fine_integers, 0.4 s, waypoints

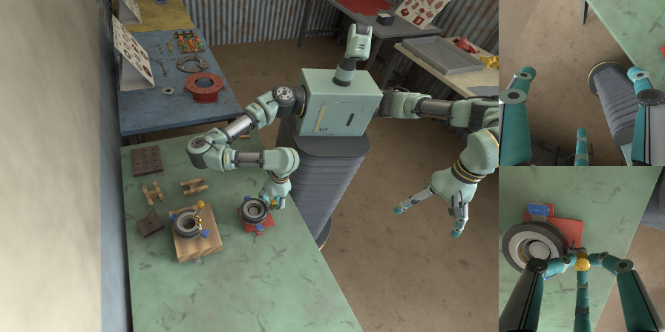R 348 -254 79, 0 0 -100, 12 99 1, 18, tips 0 -18 145, 15 10 146, -12 8 146. L 542 109 332, 0 0 -100, 0 -100 0, 142, tips 0 82 147, 71 -41 147, -71 -41 147. Base. Camera 899 -445 928, -65 10 -75, 7 99 7
34788,-25380,7866,1816,31327,79,1775,0,-1756,14531,1511,982,14582,-1249,836,14576,54222,10888,33229,-31408,-16,21,14210,0,8201,14657,7109,-4105,14653,-7108,-4105,14653,0,0,0

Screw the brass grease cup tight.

34733,-25474,7845,2008,31321,49,1833,0,-1933,14542,1644,1042,14595,-1422,899,14588,54215,10857,33227,-31409,-14,36,14210,0,8201,14656,7109,-4105,14652,-7109,-4105,14653,-4,8,5
